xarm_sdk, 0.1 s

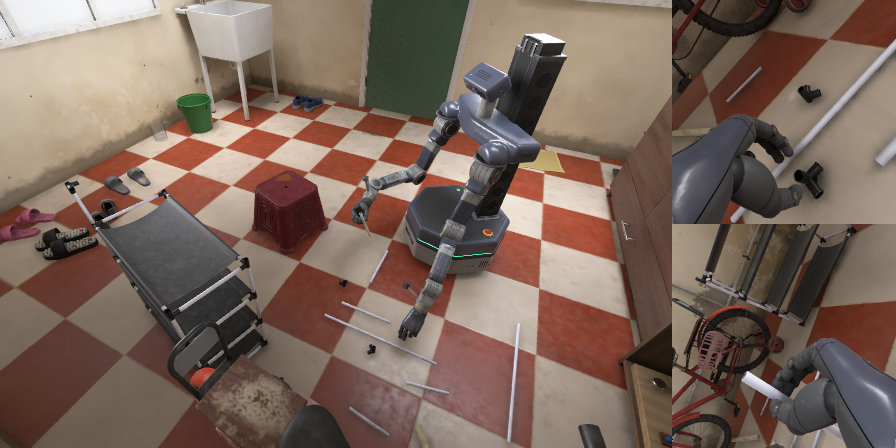R 564 143 373, -5 100 -2, 93 4 -35, 7, tips 15 34 124, 23 56 126, 7 56 125, -10 43 56, -22 42 51. L 433 558 71, 0 -1 -100, -76 -65 1, 34, tips 15 -22 125, 24 -71 126, 7 -71 126, -10 -40 66, -22 -39 59. Base. Camera 859 1273 1392, -11 -73 -67, -99 14 1
right.set_servo_cartesian([563.9, 142.7, 372.8, -92.8, -69.2, 5.7])
right.set_gripper_position(63)
right.move_thumb(15.2, 33.7, 123.8)
right.move_index(23.1, 55.5, 125.7)
right.move_middle(6.6, 56.1, 124.8)
right.move_ring(-10.1, 43.4, 55.5)
right.move_little(-21.9, 41.8, 51.0)
left.set_servo_cartesian([433.0, 558.3, 70.8, 179.7, -0.2, -49.2])
left.set_gripper_position(297)
left.move_thumb(14.8, -22.4, 124.6)
left.move_index(23.9, -70.9, 125.7)
left.move_middle(6.7, -71.2, 125.8)
left.move_ring(-9.8, -40.0, 66.0)
left.move_little(-21.6, -38.9, 59.2)
base.move(0.0, 0.0, 0.0)

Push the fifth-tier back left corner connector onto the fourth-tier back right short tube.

right.set_servo_cartesian([563.9, 142.5, 373.1, -92.6, -69.2, 5.5])
right.set_gripper_position(0)
right.move_thumb(18.1, 52.6, 116.8)
right.move_index(21.3, 45.1, 121.5)
right.move_middle(5.9, 48.8, 121.4)
right.move_ring(-10.3, 43.7, 55.2)
right.move_little(-21.2, 41.1, 51.4)
left.set_servo_cartesian([433.2, 558.4, 51.7, 179.9, -0.2, -49.1])
left.set_gripper_position(299)
left.move_thumb(14.9, -22.2, 124.6)
left.move_ring(-9.9, -40.1, 65.7)
left.move_little(-21.4, -38.9, 59.3)
